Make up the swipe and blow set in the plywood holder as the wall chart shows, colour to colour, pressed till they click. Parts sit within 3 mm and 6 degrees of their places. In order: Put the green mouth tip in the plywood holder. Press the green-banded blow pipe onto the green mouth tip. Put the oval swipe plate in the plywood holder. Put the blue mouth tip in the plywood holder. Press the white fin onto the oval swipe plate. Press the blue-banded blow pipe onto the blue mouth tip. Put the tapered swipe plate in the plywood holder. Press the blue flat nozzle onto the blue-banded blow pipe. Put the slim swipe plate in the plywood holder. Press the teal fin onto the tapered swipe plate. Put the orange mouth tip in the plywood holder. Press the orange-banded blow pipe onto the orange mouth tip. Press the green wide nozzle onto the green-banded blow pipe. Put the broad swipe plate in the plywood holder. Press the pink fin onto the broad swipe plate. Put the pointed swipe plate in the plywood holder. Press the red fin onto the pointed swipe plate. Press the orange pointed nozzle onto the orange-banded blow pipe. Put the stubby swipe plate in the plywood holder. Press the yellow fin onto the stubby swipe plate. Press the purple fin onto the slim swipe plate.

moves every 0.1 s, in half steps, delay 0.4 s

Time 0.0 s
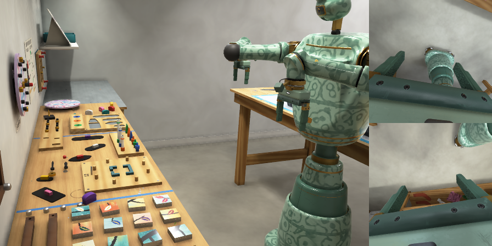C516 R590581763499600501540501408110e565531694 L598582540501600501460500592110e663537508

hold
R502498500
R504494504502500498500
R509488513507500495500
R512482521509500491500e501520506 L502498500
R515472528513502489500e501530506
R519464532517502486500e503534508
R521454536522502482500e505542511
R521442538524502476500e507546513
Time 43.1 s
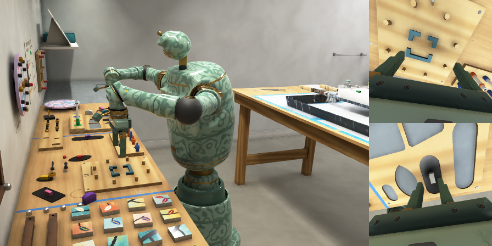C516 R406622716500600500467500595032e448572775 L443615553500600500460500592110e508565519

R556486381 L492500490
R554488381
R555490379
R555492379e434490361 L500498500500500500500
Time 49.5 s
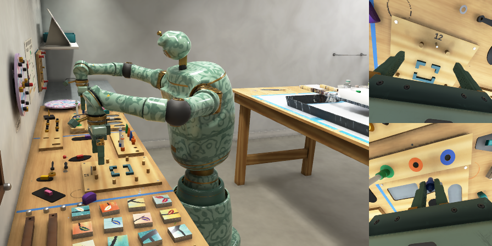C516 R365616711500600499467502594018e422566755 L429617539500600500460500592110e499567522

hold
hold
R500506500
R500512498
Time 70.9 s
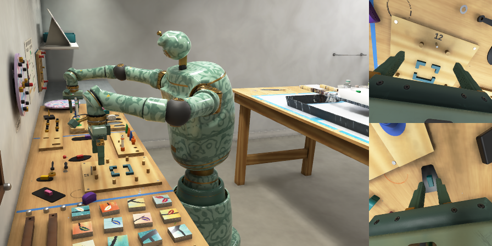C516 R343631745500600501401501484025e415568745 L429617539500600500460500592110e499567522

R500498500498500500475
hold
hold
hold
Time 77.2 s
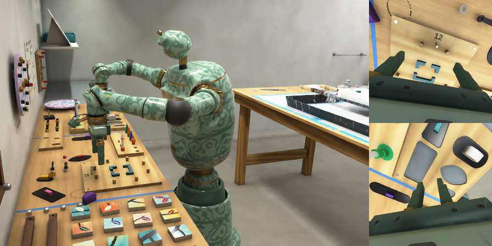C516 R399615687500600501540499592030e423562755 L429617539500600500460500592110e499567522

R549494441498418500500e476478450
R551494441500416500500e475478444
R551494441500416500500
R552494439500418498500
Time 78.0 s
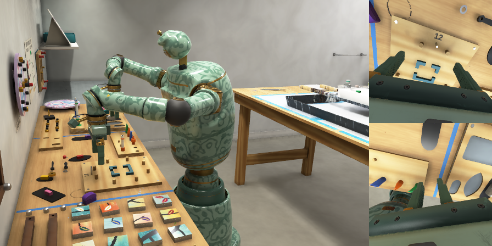C516 R420612662499600501425499566030e411553732 L429617539500600500460500592110e499567522

R568506420498426498500
R554518438498448498500
R535524460498470500500
R516518481498488500500
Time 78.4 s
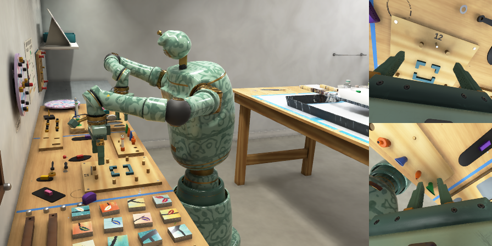C516 R430612649499600501402499517030e408549714 L429617539500600500460500592110e499567522

hold
hold
hold
hold
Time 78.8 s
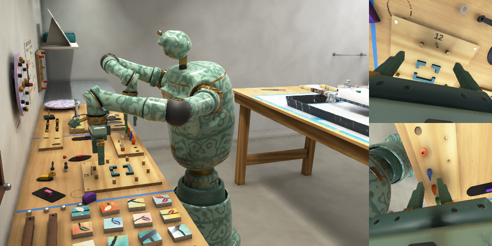C516 R443615634500600501405500469030e408549695 L429617539500600500460500592110e499567522

hold
R500522502
R498546502
R498558502500498500500
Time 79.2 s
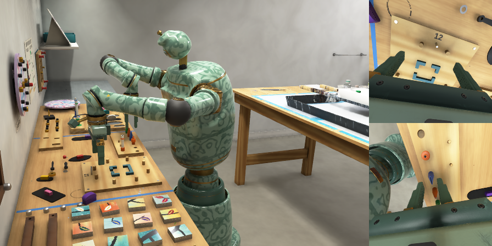C516 R444616633500600500405500468030e408550694 L429617539500600500460500592110e499567522

R500556500
R502538500
R502520500
hold
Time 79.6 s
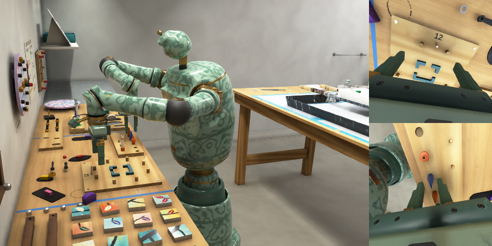C516 R443621633500600500405500468030e407553694 L429617539500600500460500592110e499567522

hold
hold
R500500502500500500470
hold
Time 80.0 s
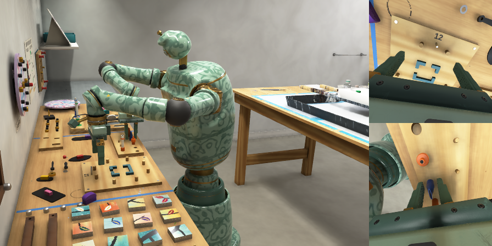C516 R443630633500600500405500467030e406558692 L429617539500600500460500592110e499567522

hold
hold
hold
hold
hold
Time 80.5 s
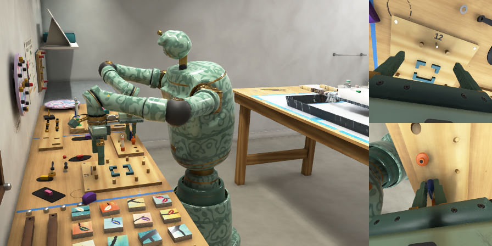C516 R443630633500600500405500467016e406558692 L429617539500600500460500592110e499567522

R502474500
R499448504500502500500
R477430524
R451428549
R428436570
R415450582502500502500
R410460587
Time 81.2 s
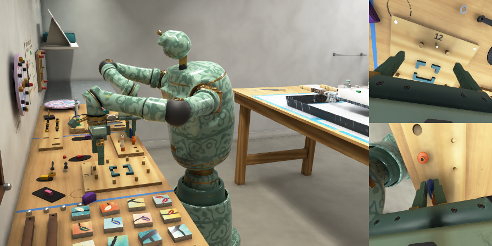C516 R443625633500600500405500468016e406555694 L429617539500600500460500592110e499567522

R409464589
R409468591
R407470593
R407470593
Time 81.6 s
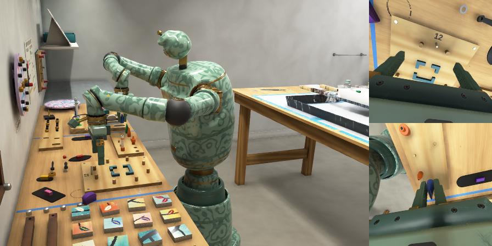C516 R429611647500600499405500468016e408548716 L429617539500600500460500592110e499567522

R407472591
R407476591
R405478592503500503500
R405478592
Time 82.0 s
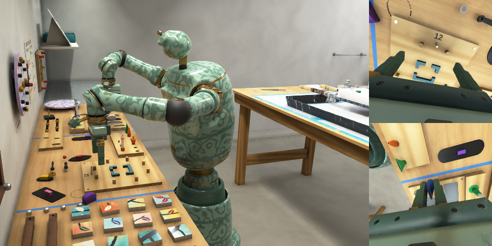C516 R410604666500600499405500468016e416548738 L429617539500600500460500592110e499567522

R407478593e515494515
R407482593e509490506
R404484594
R405488592
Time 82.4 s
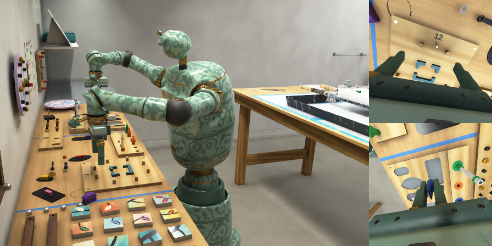C516 R390599685500600499405500468016e422550750 L429617539500600500460500592110e499567522

R412494587504500501500
R430506571
R451514549
R474512527
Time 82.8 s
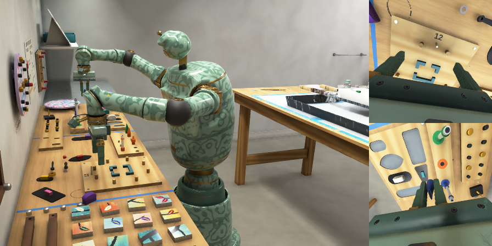C516 R373595702500600499405500468016e424548752 L429617539500600500460500592110e499567522

hold
hold
hold
R503502497
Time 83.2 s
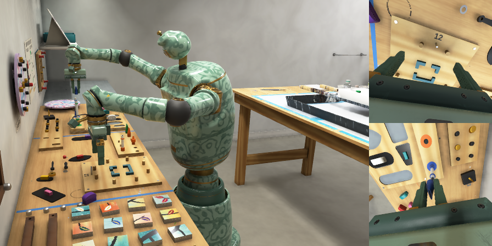C516 R356595719500600499405500468016e421548748 L429617539500600500460500592110e499567522

R505510487
R506514483
R504512491
R502512498
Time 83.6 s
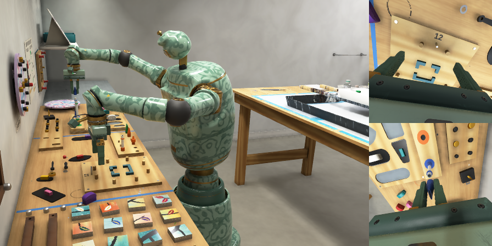C516 R354596721499600500405500468016e421549747 L429617539500600500460500592110e499567522

R502514500
R502518500
R500518500
R500520502
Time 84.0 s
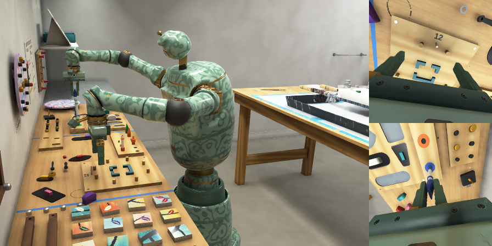C516 R354599718500600501405500468016e420550747 L429617539500600500460500592110e499567522

R500522502
R499522504
R499522504
hold
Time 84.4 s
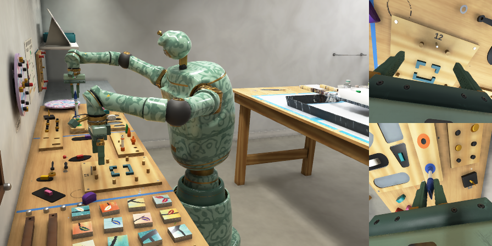C516 R355602718499600500405499468016e420551748 L429617539500600500460500592110e499567522

R501518504
hold
hold
R499510506
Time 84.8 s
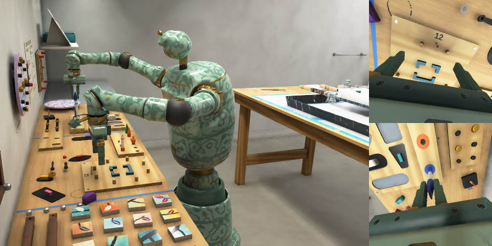C516 R355603718499600500405499468016e420552748 L429617539500600500460500592110e499567522

R499502506500500498513
R499502504
hold
hold
R502490500
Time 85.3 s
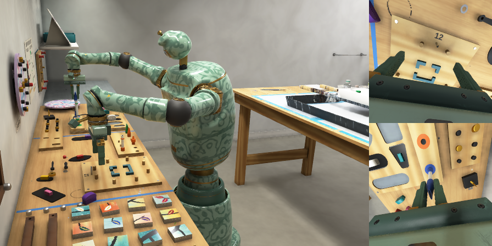C516 R355603718499600500405499468019e420552748 L429617539500600500460500592110e499567522

R500464500
R503430497500502500496
R514410474500510500500
R527410449498522498500
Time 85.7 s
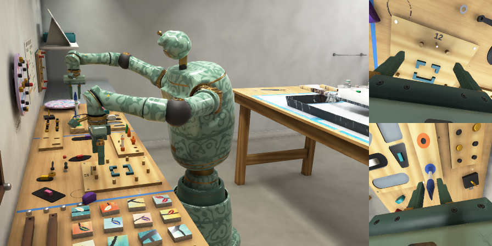C516 R355603718500600500405500468029e420552748 L429617539500600500460500592110e499567522

R542440417498542498500
R553476395500560500500
R557506387500574500500
R557524387498582500500
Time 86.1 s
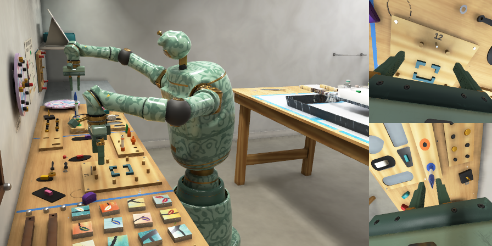C516 R356588715500600500404500473025e421546745 L429617539500600500460500592110e499567522

R554536389498584500500
R554544391498584500500
R554554393498582502500
R551562396496576501500
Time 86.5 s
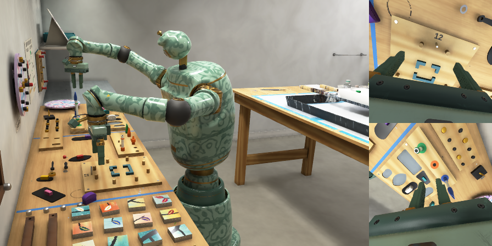C516 R366584696500600500401500512025e420542741 L429617539500600500460500592110e499567522

R550574402496566499500
R546584410496556499500
R539594422498542500500
R532600437498528500500
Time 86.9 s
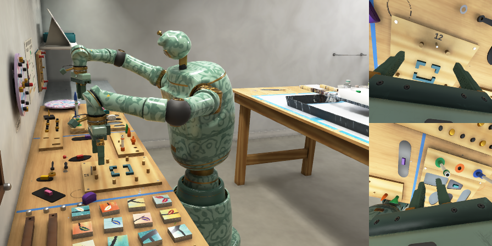C516 R378594669499600500431499572025e414547733 L429617539500600500460500592110e499567522

R521590461498516500500
R510572482
R503540495498502500500
R502514498
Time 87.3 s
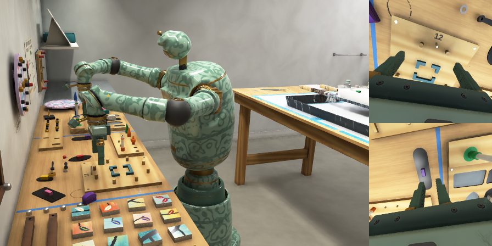C516 R387613651500600500462499593025e407556722 L429617539500600500460500592110e499567522

hold
hold
hold
hold
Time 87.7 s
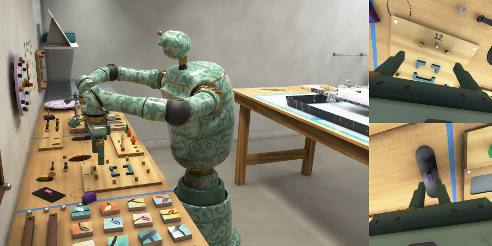C516 R389625648500600500467500594025e405565717 L429617539500600500460500592110e499567522

R502498502
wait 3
R502514502
R502528502
R502536500
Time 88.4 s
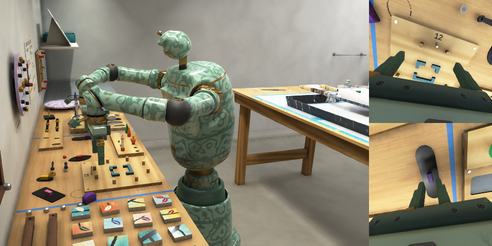C516 R389625648500600500467500594025e405565718 L429617539500600500460500592110e499567522

R500534500
R500524500
R502512500
R502504500
hold
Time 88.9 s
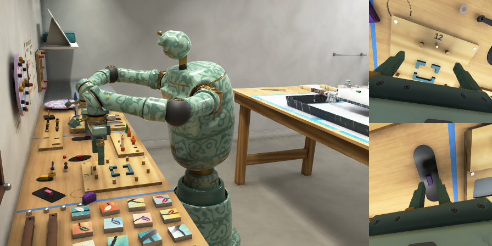C516 R389630648500600500467500594025e405568718 L429617539500600500460500592110e499567522

hold
R500498500500500500475
hold
hold
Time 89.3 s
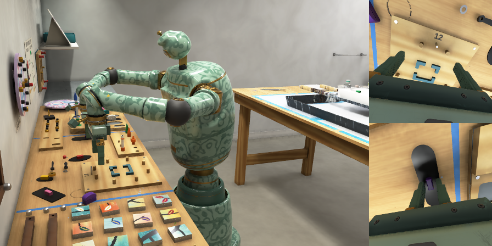C516 R389634648500600500467500594025e405570718 L429617539500600500460500592110e499567522

hold
hold
hold
R503474503
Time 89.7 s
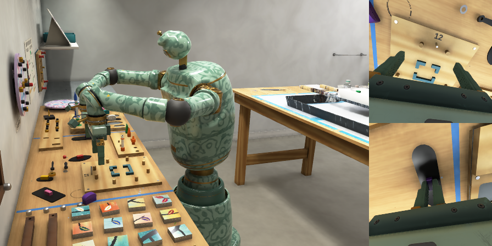C516 R389634648500600500467500594011e405570717 L429617539500600500460500592110e499567522

R506448509e504464511
R517434534
R529432565502500500500
R535446593
R536462608
R533476615
R528484618
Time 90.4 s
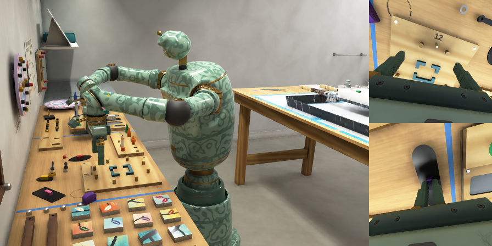C516 R390625651500600499467500594011e406564721 L429617539500600500460500592110e499567522

R519492621
R513498623
R504502626502502500500
R494506623
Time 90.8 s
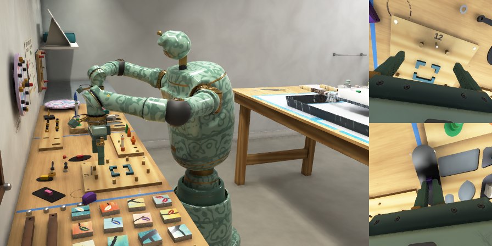C516 R397616672499600499467500594011e415561743 L429617539500600500460500592110e499567522

R486510622
R478514620
R473522617
R471530608
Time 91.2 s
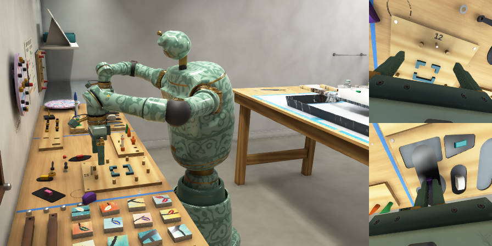C516 R400615698499600499468501595011e431565764 L429617539500600500460500592110e499567522

R475534580504500501500
R483536550
R491524523
hold
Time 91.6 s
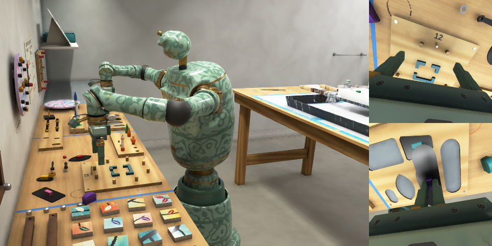C516 R396619723500600499468501595011e447573775 L429617539500600500460500592110e499567522

R502500502500500500500
hold
hold
R500506498
